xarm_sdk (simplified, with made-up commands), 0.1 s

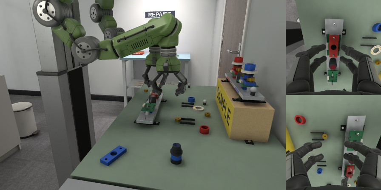R 421 -140 115, 3 0 -100, -100 -2 -3, 53, tips 19 -35 134, 18 34 134, -18 34 134, -18 -35 134. L 342 27 107, -1 1 -100, 100 0 -1, 38, tips 19 27 146, 18 -27 146, -18 -27 146, -18 27 146. Base. Camera 482 -882 366, -21 92 -33, 98 21 -2
right.set_servo_cartesian([420.9, -140.5, 115.5, -178.2, -0.2, -89.1])
right.set_gripper_position(356)
right.move_thumb(18.5, -34.6, 134.2)
right.move_index(18.4, 34.2, 133.6)
right.move_middle(-18.4, 34.1, 133.9)
right.move_ring(-18.4, -34.6, 134.1)
left.set_servo_cartesian([341.9, 27.0, 107.2, -179.6, -0.6, 89.9])
left.set_gripper_position(255)
left.move_thumb(18.8, 26.8, 146.4)
left.move_index(18.4, -27.1, 146.5)
left.move_middle(-18.4, -26.7, 146.5)
left.move_ring(-18.4, 26.7, 146.3)
base.move(0.0, 0.0, 0.0)

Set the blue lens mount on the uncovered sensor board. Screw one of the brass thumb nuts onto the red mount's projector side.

right.set_servo_cartesian([422.1, -141.7, 114.6, -178.3, -0.2, -89.1])
right.move_index(18.4, 34.0, 134.2)
right.move_middle(-18.4, 34.2, 134.0)
right.move_ring(-18.4, -34.6, 134.2)
left.set_servo_cartesian([342.9, 25.3, 106.6, -179.5, -0.7, 89.9])
left.set_gripper_position(256)
left.move_thumb(18.8, 26.4, 146.3)
left.move_index(18.4, -27.3, 146.4)
left.move_middle(-18.4, -26.4, 146.4)
left.move_ring(-18.4, 26.1, 146.2)
base.move(-21.2, 6.2, 0.0)
